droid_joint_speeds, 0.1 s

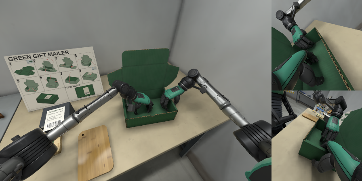R joints 38 41 -24 72 90 -98 -75, 456 -270 19, -19 10 -98, 2 100 9, 8, tips 18 35 123, 21 56 123, 4 61 124, -12 58 121, -29 60 109. L joints 54 10 -62 79 64 -65 -30, 459 -119 17, 2 0 -100, -12 99 -1, 57, tips 16 -10 124, 21 -81 126, 4 -85 126, -12 -83 121, -28 -85 109. Torso joints 292. Base. Head -10 38. Camera 111 -12 504, 73 -14 -67, -17 -98 1

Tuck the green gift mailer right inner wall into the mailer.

[0.01, 0.02, 0.02, 0.08, 0.02, -0.03, 0.07, 1.00, 0.010, -0.055, 0.027, 0.000, 0.000, 0.000, 0.000, 0.000, 0.000, 0.000, 0.000, 0.000, -0.009, -0.002, 0.008, 0.00, 0.01, 0.00, 0.01, 0.00, 0.00, 0.00, 0.39, 0.000, 0.000, 0.000, 0.000, -0.012, 0.003, 0.000, 0.000, 0.000, 0.000, 0.000, 0.000, 0.000, 0.000, 0.000, 0.000, 0.000, 0.000, 0.00, 0.00, 0.00]
